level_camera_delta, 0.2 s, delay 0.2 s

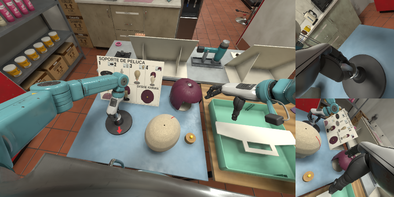R 276 385 244, 0 100 0, -57 0 82, 96, tips 15 -12 123, 21 106 124, 4 106 125. L -186 619 329, 0 100 1, 31 -1 95, 17, tips 15 -29 124, 22 -60 126, 4 -60 126. Base. Head 10 54. Camera 710, 0 81 59, 100 0 0

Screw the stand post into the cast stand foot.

R500500500t500500500 L500500501500504501507t500504500i500495500m500495500 B500500500
